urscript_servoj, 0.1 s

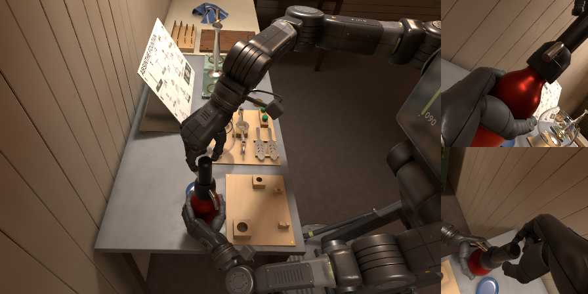R joints 91 16 -83 74 73 -65 27, 584 20 295, 0 -1 -100, 83 56 -1, 20, tips 15 21 124, 15 71 125, 7 43 70, -10 41 60, -21 39 54. L joints 36 -2 2 36 106 -62 -36, 582 0 113, -9 -100 -1, -97 9 -22, 53, tips 31 -12 122, 22 -85 124, 4 -75 128, -12 -78 122, -27 -90 109. Torso joints 370. Base. Camera 590 401 762, -7 -67 -74, -100 5 4
servoj([1.5905, 0.2730, -1.4420, 1.2881, 1.2709, -1.1293, 0.4639]) # right
rq_move(201) # right
set_thumb([0.015, 0.021, 0.124]) # right
set_index([0.015, 0.071, 0.125]) # right
set_middle([0.007, 0.043, 0.070]) # right
set_ring([-0.010, 0.041, 0.060]) # right
set_little([-0.021, 0.039, 0.054]) # right
servoj([0.6360, -0.0426, 0.0277, 0.6210, 1.8430, -1.0879, -0.6226]) # left
rq_move(113) # left
set_thumb([0.031, -0.012, 0.122]) # left
set_index([0.022, -0.085, 0.124]) # left
set_middle([0.004, -0.075, 0.128]) # left
set_ring([-0.012, -0.078, 0.122]) # left
set_little([-0.027, -0.090, 0.109]) # left
set_torso([0.370])
set_base([0.000, 0.000, 0.0000])

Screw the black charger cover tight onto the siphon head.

servoj([1.5362, 0.2486, -1.3288, 1.1145, 1.5484, -1.1345, -0.1890]) # right
set_thumb([0.015, 0.022, 0.124]) # right
set_index([0.015, 0.071, 0.126]) # right
set_middle([0.006, 0.043, 0.073]) # right
set_ring([-0.010, 0.041, 0.064]) # right
set_little([-0.021, 0.040, 0.058]) # right
servoj([0.6377, -0.0438, 0.0357, 0.5768, 1.8469, -1.0963, -0.6437]) # left
rq_move(152) # left
set_thumb([0.021, -0.058, 0.109]) # left
set_index([0.021, -0.060, 0.122]) # left
set_middle([0.005, -0.050, 0.120]) # left
set_ring([-0.012, -0.073, 0.121]) # left
set_little([-0.027, -0.088, 0.110]) # left
set_base([0.000, 0.000, -0.0001])
